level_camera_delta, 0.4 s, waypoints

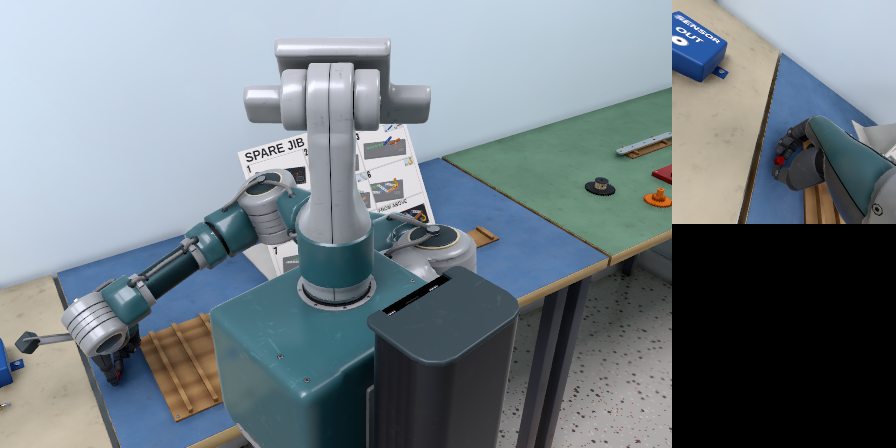R -404 797 808, 0 100 1, -27 -1 96, 14, tips 15 31 125, 24 61 126, 7 60 126, -10 40 66, -22 39 59. Base. Camera 1615, -1 53 85, 100 2 0

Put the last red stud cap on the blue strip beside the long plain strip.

R500500500500500500486t500504499i500492500m500496500r500500500l500500500 B500500500
